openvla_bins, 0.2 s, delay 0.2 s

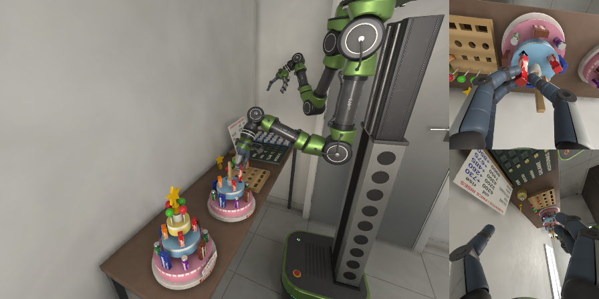R 345 -409 1429, -43 90 -2, 65 29 -70, 100, tips 0 -59 146, 12 58 147, -12 58 147. L 70 78 962, -13 85 51, -47 40 -79, 9, tips 0 14 145, 12 -13 146, -12 -12 147. Base. Camera 1514, -5 -90 -42

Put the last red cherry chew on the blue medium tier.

128 128 128 128 128 128 202 128 128 128 128 128 128 128 128 128 128 130 129 129 134 127 0 128 128 128 128 128 128 128 128 128 128 128 128
